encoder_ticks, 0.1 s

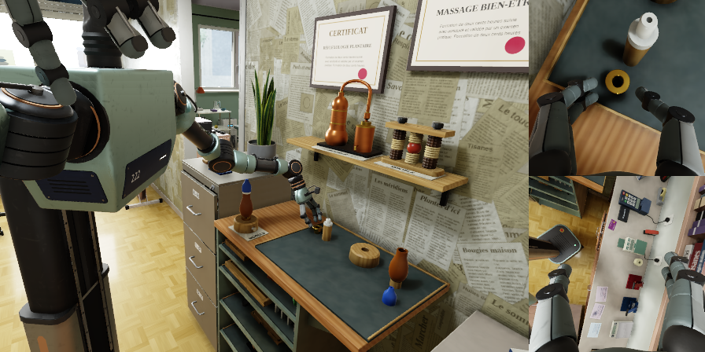R joints 66 108 126 -47 109 -108, 249 -365 1497, 42 10 -90, 78 -54 30, 126, tips 0 -75 146, 12 74 147, -12 74 147. L joints 21 42 48 68 -64 24, 549 551 916, 44 -25 -86, -49 -87 0, 53, tips 0 35 146, 12 -35 147, -12 -35 147. Torso joints 861. Base. Camera 396 -608 1497, -5 95 -32, 100 6 4
2797,3277,3481,1518,3292,822,126,0,-75,146,12,74,147,-12,74,147,2284,2531,2599,2827,1320,2322,53,0,35,146,12,-35,147,-12,-35,147,861,0,0,2048

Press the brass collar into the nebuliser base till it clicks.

2798,3277,3481,1519,3292,822,126,0,-75,146,12,74,147,-12,74,147,2343,2492,2528,2754,1319,2308,48,0,30,145,12,-32,146,-12,-32,146,861,0,0,2048
